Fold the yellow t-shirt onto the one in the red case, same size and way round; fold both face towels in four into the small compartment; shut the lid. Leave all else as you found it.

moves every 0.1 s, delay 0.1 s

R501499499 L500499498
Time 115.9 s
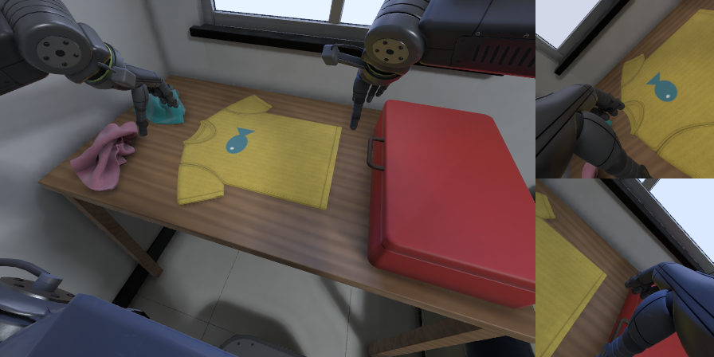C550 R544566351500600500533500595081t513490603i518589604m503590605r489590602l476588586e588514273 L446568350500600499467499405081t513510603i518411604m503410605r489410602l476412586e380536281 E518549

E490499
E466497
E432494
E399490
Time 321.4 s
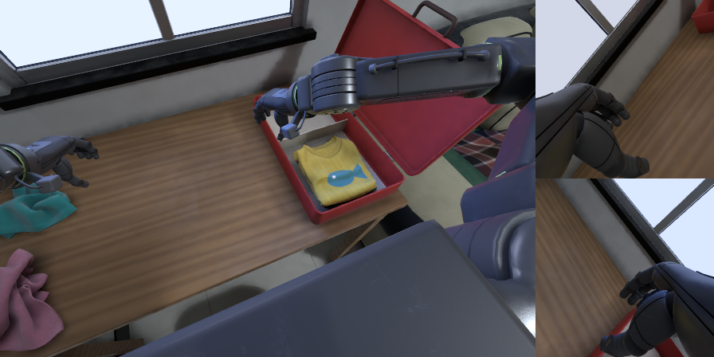C558 R501595343491599510432486572050t513508605i518570606m503571606r489571602l477573592e595544314 L409597318500599514502514401049t512492605i518430605m503430605r489429602l476427592e370545224 E478558

L499500499
R502499498
hold
hold
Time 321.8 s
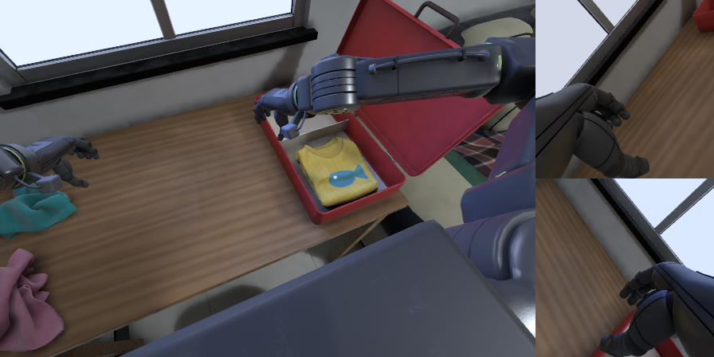C559 R501595343491599510432486572050t513508605i518570606m503571606r489571602l477573592e596544314 L409598318500599514502514401049t512492605i518430605m503430605r489429602l476427592e371545224 E478558

hold
hold
E509499
E533499
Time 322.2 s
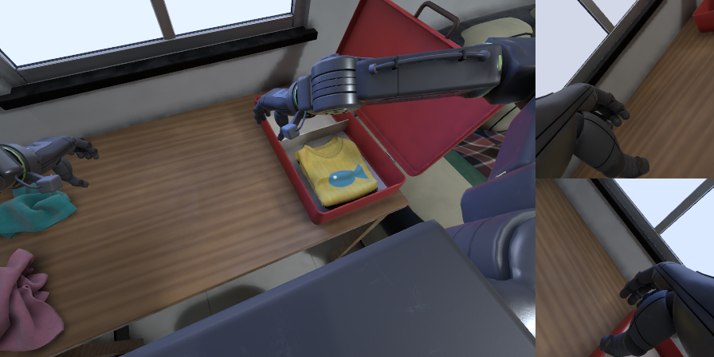C559 R501595343491599510432486572050t513508605i518570606m503571606r489571602l477573592e596544314 L409598318500599514502514401049t512492605i518430605m503430605r489429602l476427592e371545224 E478558

E566497
E600496
E625495
E636495
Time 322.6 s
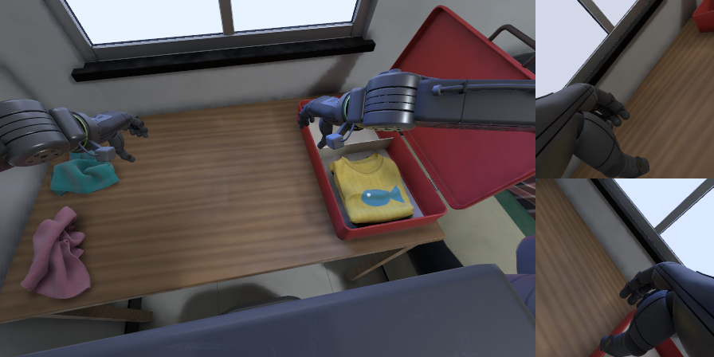C558 R531595338494599512454486588050t513508605i518570606m503571606r489571602l477573592e615544284 L435598339504599513475514404049t512492605i518430605m503430605r489429602l476427592e373545259 E494557

E632495
E612496
E579497
hold
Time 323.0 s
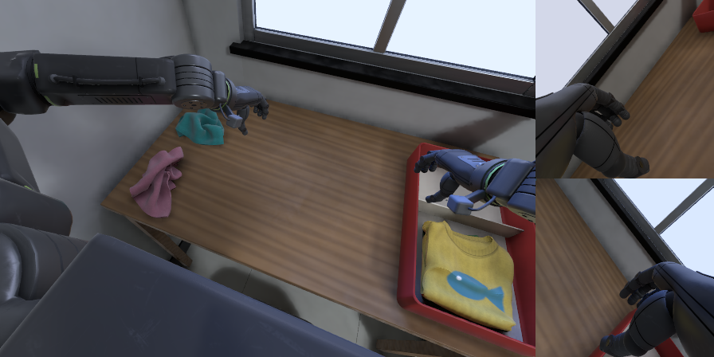C557 R579595306501599514505486599050t513508605i518570606m503571606r489571602l477573592e625545218 L498598356510599510430514430049t512492605i518430605m503430605r489429602l476427592e404545318 E524556

hold
hold
hold
hold
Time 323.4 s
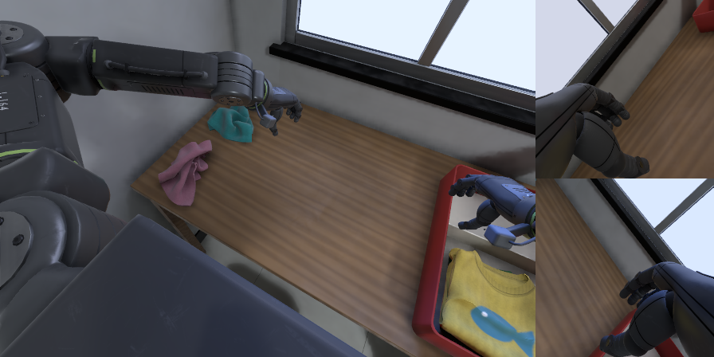C556 R587595297502599514515486598050t513508605i518570606m503571606r489571602l477573592e622545205 L510598355511599508423514437049t512492605i518430605m503430605r489429602l476427592e413545327 E530556

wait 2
L494503505500503500500
L487508513500506501500
L477514523499511502500
L470518530499515502500
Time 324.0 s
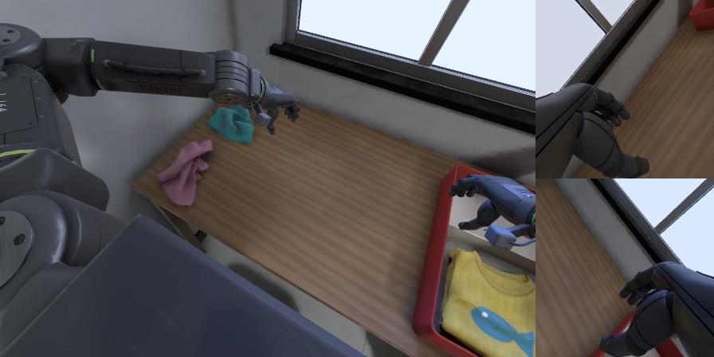C556 R587595297502599514515486598050t513508605i518570606m503571606r489571602l477573592e622545205 L508600358510599508420513441049t512492605i518430605m503430605r489429602l477427592e412546327 E530556

L466521535499517502500
L465522537500517502500
L465522537500517503500
L465522536500517503500
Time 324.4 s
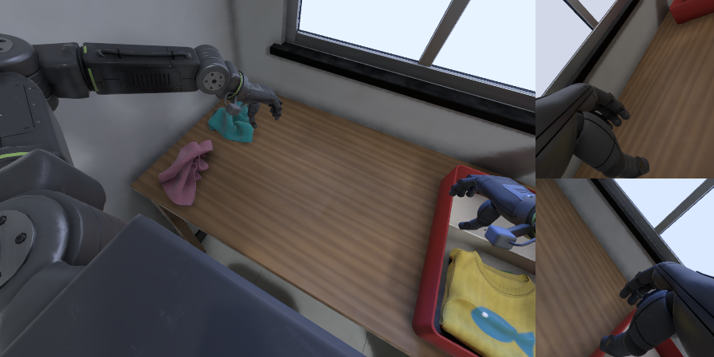C556 R587595297502599514515486598050t513508605i518570606m503571606r489571602l477573592e623545205 L497608370509600504410510458049t512492605i518430605m503430605r489429602l477427592e409547324 E530556

L466523536500517503500
L467525535500517503500
L469528534499516503500
L472531533500514503500
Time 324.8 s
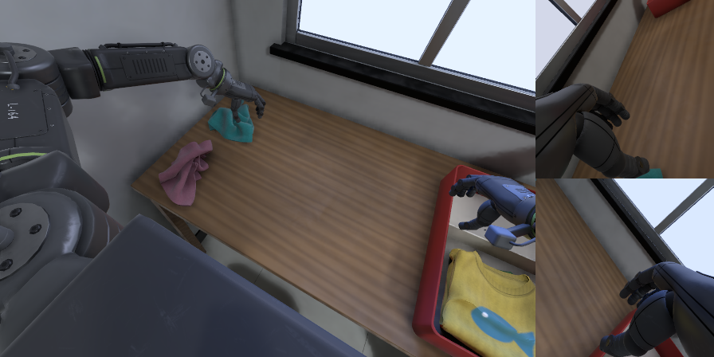C556 R587595297502599514515486598050t513508605i518570606m503571606r489571602l477573592e623545205 L485616383506600501403506477049t512492605i518430605m503430605r489429602l477427592e411551326 E530556

L475535531500512504500
L478538529500510504500e537522517
L482534523500507504500e535520514
L487526517501505503500
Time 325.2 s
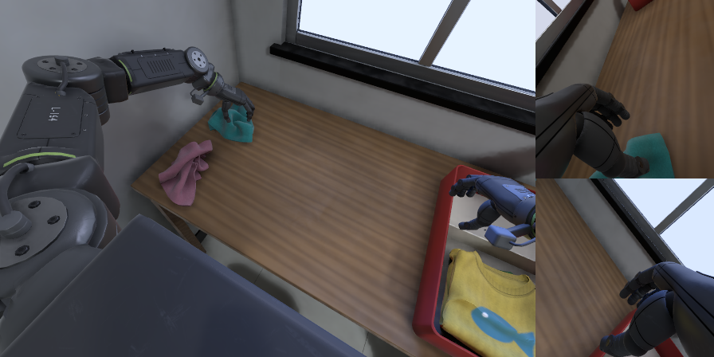C557 R587595297502599514515486598050t513508605i518570606m503571606r489571602l477573592e623545204 L477629394503600499400503491049t512492605i518430605m503430605r489429602l477427592e421558331 E530556

L492515510
hold
hold
hold
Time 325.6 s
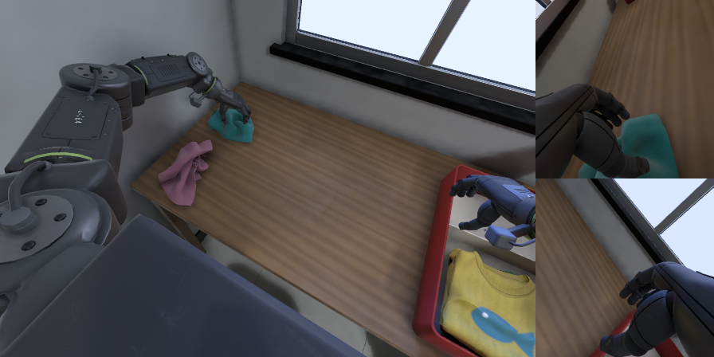C557 R587595297502599514515486598050t513508605i518570606m503571606r489571602l477573592e622545204 L474634397501600500400501494049t512492605i518430605m503430605r489429602l477427592e428563333 E530556

hold
L501505499500501501500
L501511499
L501520499500501501500
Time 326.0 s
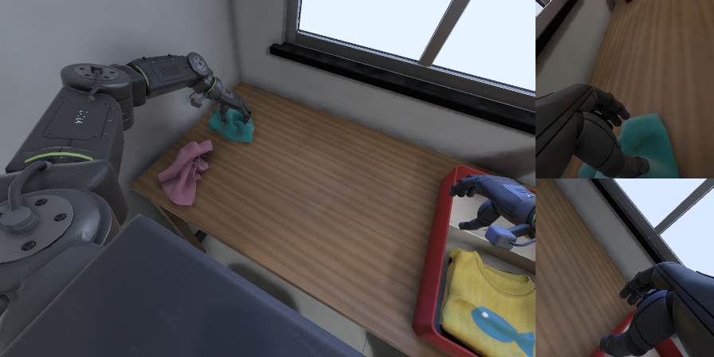C556 R587595297502599514515486598050t513508605i518570606m503571606r489571602l477573592e622545205 L474635397500600500400500495049t512492605i518430605m503430605r489429602l477427592e429563334 E530556

L501526499501501501500
L501528499
L501525499
L500520499500501500500
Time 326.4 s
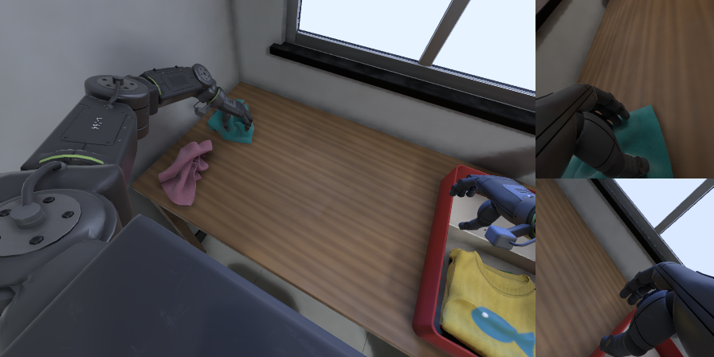C557 R587595297502599514515486598050t513508605i518570606m503571606r489571602l477573592e622545204 L475644398500600500400500496049t512492605i518430605m503430605r489429602l477427592e434568334 E530556

L500515498
L500511498
L500508498
L500506498500500501500m501499501
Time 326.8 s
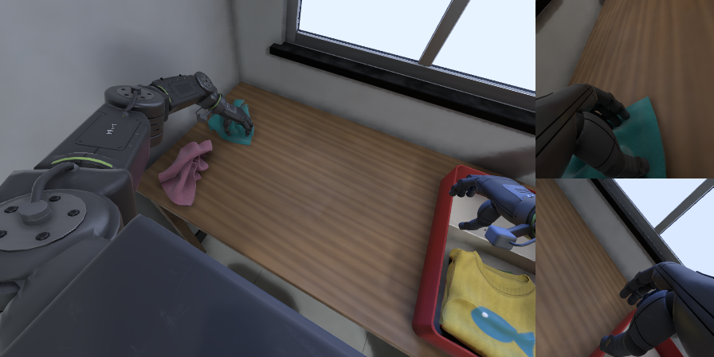C556 R587595297502599514515486598050t513508605i518570606m503571606r489571602l477573592e622545205 L475649398500600500400500496049t512492605i518430605m503430604r489429602l477427592e439573334 E530556

hold
Lr500499500
L499505498m501498502
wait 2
Li499499500m501497502
Lt500498500i499502500m500500502r500501500l500502500
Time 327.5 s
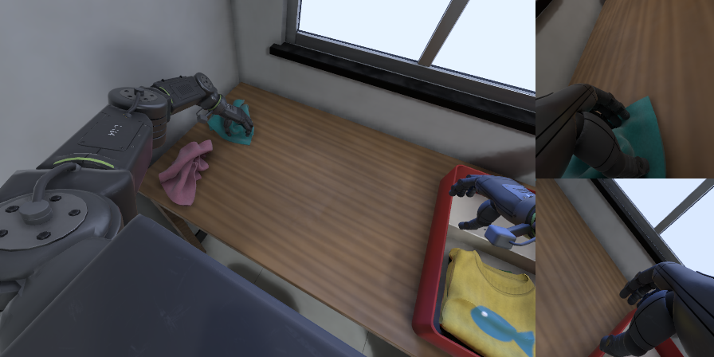C556 R587595298502599514515486598050t513508605i518570606m503571606r489571602l477573592e622545205 L475649398501600501400501496049t512492605i518430605m503430604r490429602l477427592e440574335 E530556

Lt501492499i500505500m500502501r500506500l500507500
Lt501483498i500510499m500504500
Lt501477495i500513498m500507499r500507501l500505500
Lt501484497m500507500r500508500l500505500
Lt500494499i500506500m500507501r500509500l500507500
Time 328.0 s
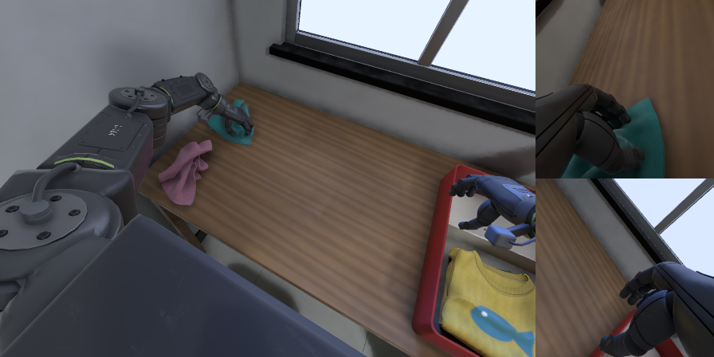C556 R587595298502599514515486598050t513508605i518570606m503571606r489571602l477573592e622545205 L475649398501600501400501496028t513477603i517438604m503434604r490433602l477434592e440574334 E530556

Lt500503501r500508500
Lt499506502i500499501m500501501r500504500l500502500
Lt499511502i500495501m500498501r500499500l500496500
Lt499512502i500492501m500496502r500496500l500494500
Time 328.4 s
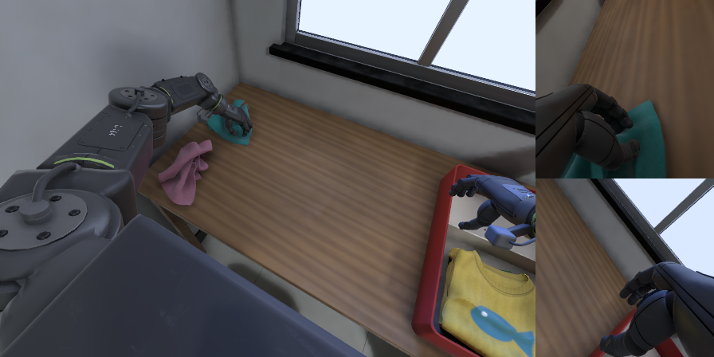C556 R587595298502599514515486598050t513508605i518570606m503571606r489571602l477573592e622545205 L475649398500600501400500497018t513473602i517444604m503440604r490440602l477440592e440574335 E530556

hold
Lt500506501i500494500m501497502r500497501
Lt500500501i500499500m501499502r500500501l500501500
Lt500498500m500498502
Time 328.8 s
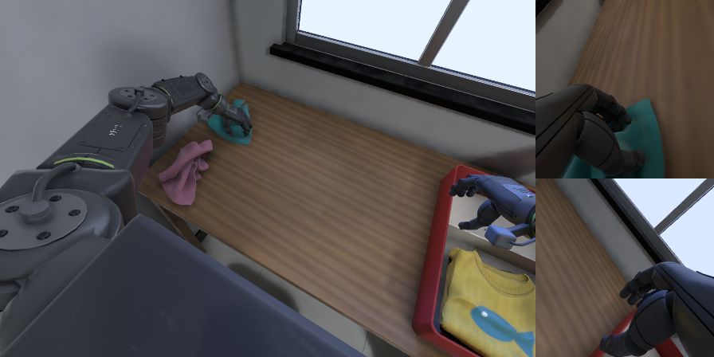C556 R587595298502599514515486598050t513508605i518570606m503571606r489571602l477573592e622545205 L475649398500600501400500496035t512485604i517436605m503437604r490437602l477435592e440574335 E530556

Lt501491499i500504500m500500501r500505500l500505500
Lt501483496i500509499m500502500l500505500
Lt502476493i500513498m500505500
Li500512497m500505500r500505500l500503500
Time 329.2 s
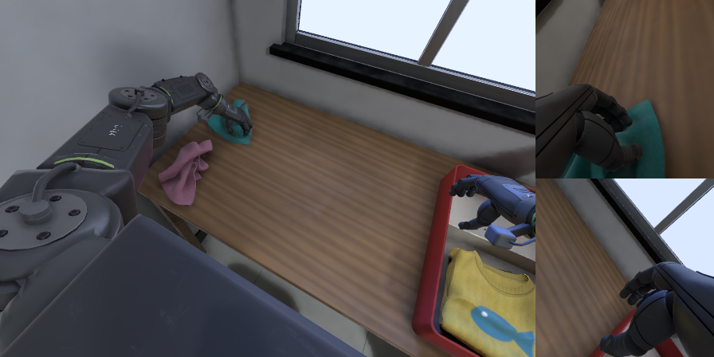C556 R587595298502599514515486598050t513508605i518570606m503571606r489571602l477573592e622545205 L475649398500600501400500496019t513473603i517442605m503440603r490439602l477440592e440574335 E530556

Lt501488496m500505500r500506500l500504500
L497504498t500495499i500505499m500505501r500506500l500505500
Li500506499
Lt500493497i500508498m500504500r500505500l500503500
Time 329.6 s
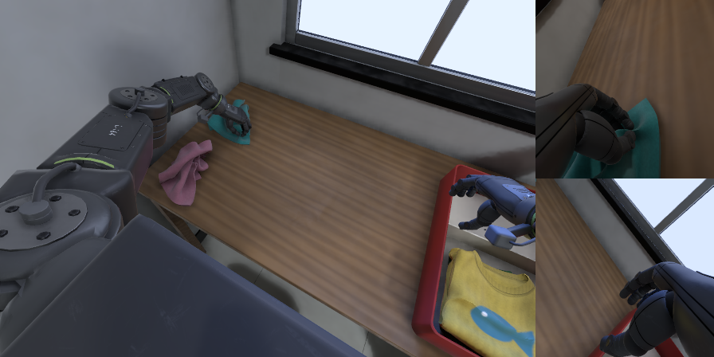C556 R587595298502599514515486598050t513508605i518570606m503571606r489571602l477573592e622545205 L475649398500600501400500497003t514462600i518448604m503445603r490444602l476444592e440574335 E530556

Lt500492497i499509498m500504500l500503500
Lt501491496i499509497r500504500
Lt501490496m500504500
Li500510497r500504501l500502500
Lm501504500
Lt501489495i500511496r500503500
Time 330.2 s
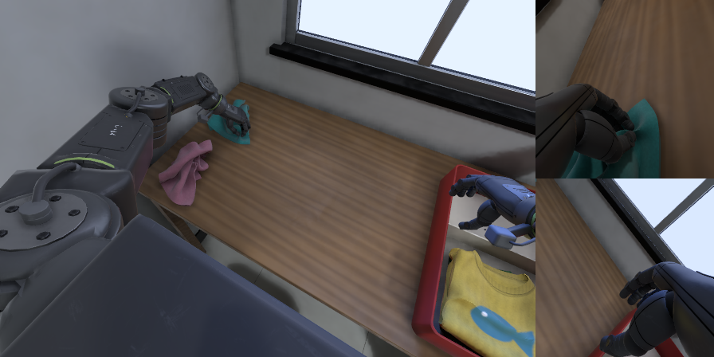C556 R587595298502599514515486598050t513508605i518570606m503571606r489571602l477573592e622545205 L475649398500600501400500497001t514462601i517448605m503448603r490449602l476448592e440574335 E530556

Lr500504499l500501500
Lt501488495i499511496m500503500l500501500
hold
Li499512496l500501500
Lt501488494m500504499l500501500
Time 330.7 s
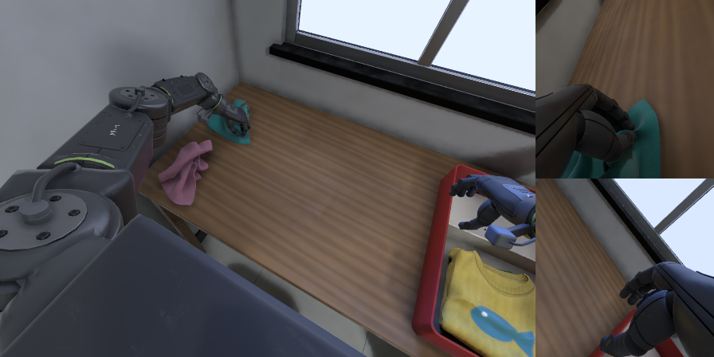C556 R587595298502599514515486598050t513508605i518570606m503571606r489571602l477573592e622545205 L475649398500600501400500497000t514462601i517448605m503450603r489451602l476451592e440574335 E530556

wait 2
L498498498499499501500
L499491497499498501500t501487494l500501500
L500480496499497500500
L502469495499497499500i500513495r500502499
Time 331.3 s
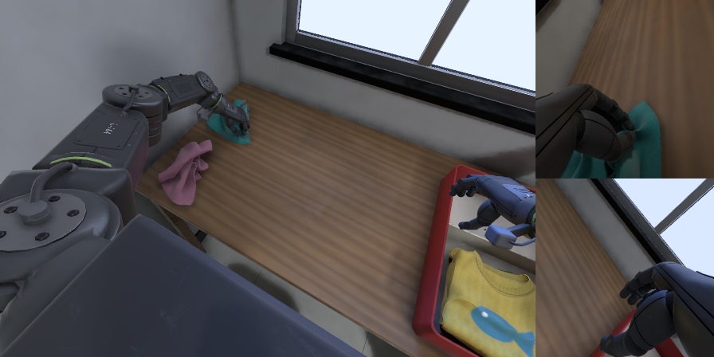C556 R587595297502599514515486598050t513508605i518570606m503571606r489571602l477573592e622545205 L475648398499600500400499495000t514461601i517448605m503450604r490452602l476451592e438573334 E530556

L504458492500496498500m500504499
L507451489500496497500
L510446488500495495500t501487494
L512442487500495494500l500501500
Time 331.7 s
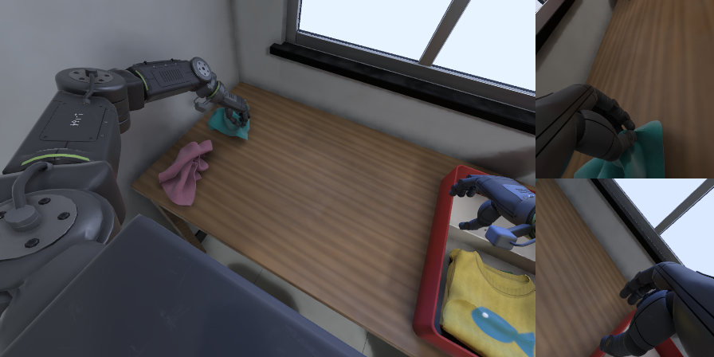C557 R587595297502599514515486598050t513508605i518570606m503571606r489571602l477573592e622545204 L477634395501600500400501491000t514461601i518448605m503451604r489454601l476452592e427564333 E530556

L513440486500495494500
L514439485500495493500i499514495
L515439483501495493500
L515440482501495493500
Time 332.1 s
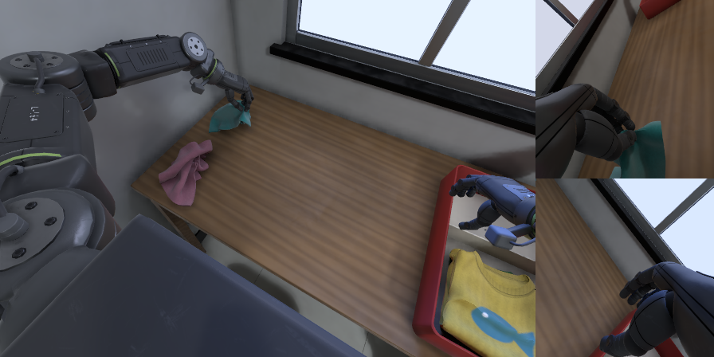C557 R587595297502599513515486598050t513508605i518570606m503571606r489571602l477573592e622545204 L481613391508600501402508485000t514461601i518448605m503451604r489454601l476453592e416555329 E530556

L516441479501496492500t501486493m501504498
L518443477501496491500e483485489
L519445473501497490500e486487488
L520447471502497490500e486489488
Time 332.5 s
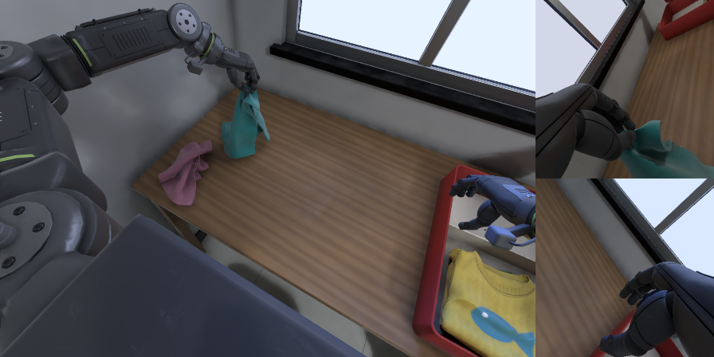C557 R587596297502599513515486598050t513508605i518570606m503571606r489571602l477573592e622545205 L487594384517599504404517479000t514461601i518448605m504451604r489454601l476453592e409550324 E530556

L521448469502498490500e487491488
L521450470502498490500
L518457474501498491500
L514467479501499493500
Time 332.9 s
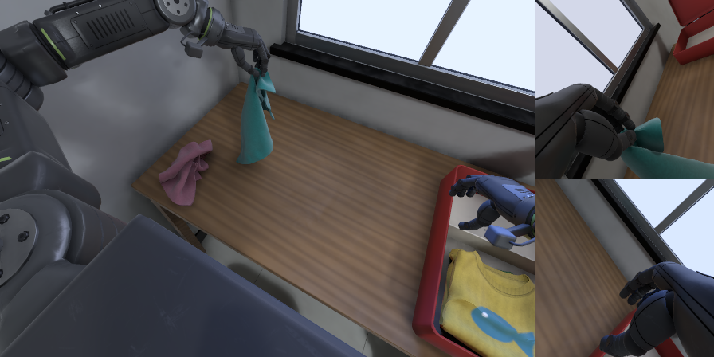C556 R587595297502599513515486598050t513508605i518570606m503571606r489571602l477573592e623545205 L495576374528596507407529477000t514461601i518448606m504451604r489454601l476453592e404546320 E530556

L508480487
L503491493500500498500
hold
L500499499
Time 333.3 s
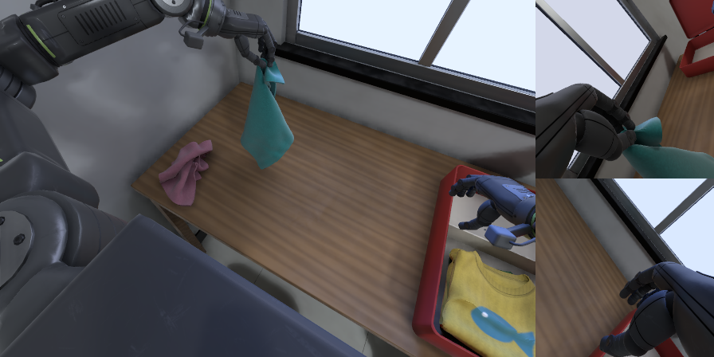C556 R587595297502599514515486598050t513508605i518570606m503571606r489571602l477573592e622545205 L498569370532594508409533476000t514461601i518448606m504450604r489454601l476453592e403545319 E530556

hold
hold
hold
hold
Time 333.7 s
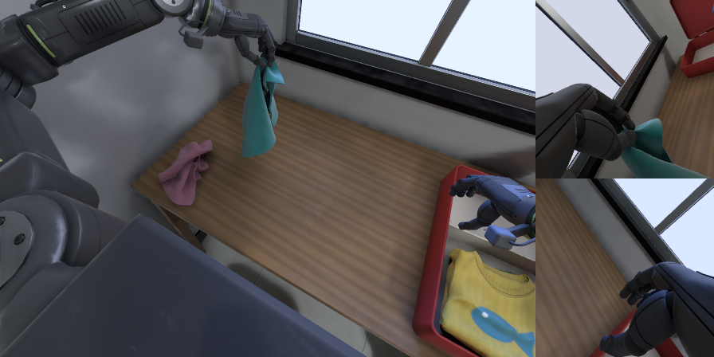C556 R587595297502599514515486598050t513508605i518570606m503571606r489571602l477573592e622545205 L498569370532594508409533476000t514461601i518448606m504450604r489454601l476453592e403545319 E530556

hold
hold
hold
hold
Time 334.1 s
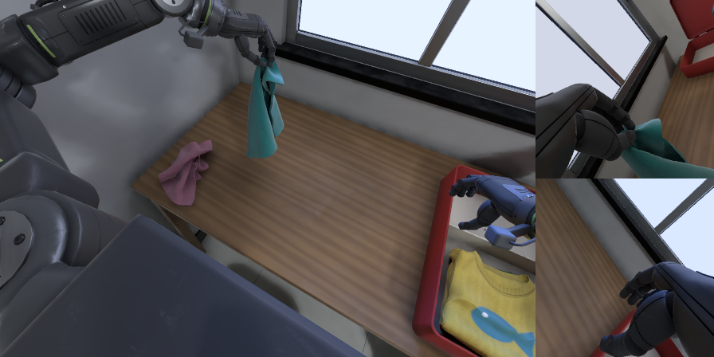C556 R587595297502599514515486598050t513508605i518570606m503571606r489571602l477573592e622545205 L498569370532594508409533476000t514461601i518448606m504450604r489454601l476453592e403545319 E530556

hold
hold
hold
hold
